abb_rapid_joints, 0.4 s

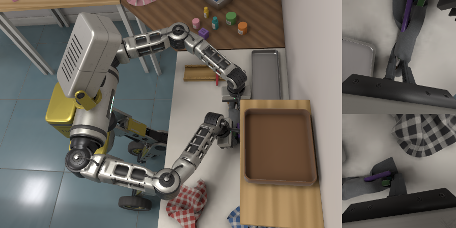R joints 83 13 -96 77 66 -73 69, 551 -22 16, 34 0 -94, -1 -100 0, 0. L joints 89 22 -98 64 93 -82 -45, 556 136 42, -1 0 -100, -100 -4 1, 17. Torso joints 324. Base. Camera 549 -502 1222, -20 44 -88, 98 10 -17
T_ROB_R: MoveAbsJ [82.6,13.2,-95.7,77.2,65.9,-73.4,69.3], vmax, fine, tool0;
T_ROB_R: g_MoveTo 0.0;
T_ROB_L: MoveAbsJ [89.1,21.8,-98.2,64.5,93.1,-82.1,-45.0], vmax, fine, tool0;
T_ROB_L: g_MoveTo 17.1;
Set_torso [324.0];
Set_base [0.0,0.0,0.0];

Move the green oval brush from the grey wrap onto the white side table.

T_ROB_R: MoveAbsJ [82.5,13.1,-95.7,77.0,65.9,-73.3,69.2], vmax, fine, tool0;
T_ROB_L: MoveAbsJ [88.0,21.6,-98.4,64.1,92.4,-81.1,-44.9], vmax, fine, tool0;
